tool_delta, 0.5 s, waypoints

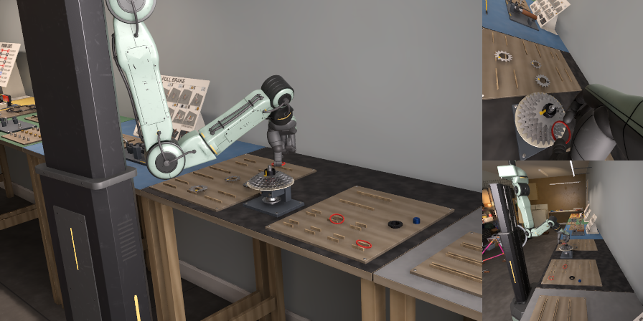R 70 550 1720, 1 100 -6, 12 6 99, 19, tips 23 30 129, 23 82 130, 8 54 78, -13 50 69. Base. Camera 691, -2 29 96, 100 8 0

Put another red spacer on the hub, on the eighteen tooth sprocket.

R532549511492507500496t500502499i501496499r500500500 B500500499
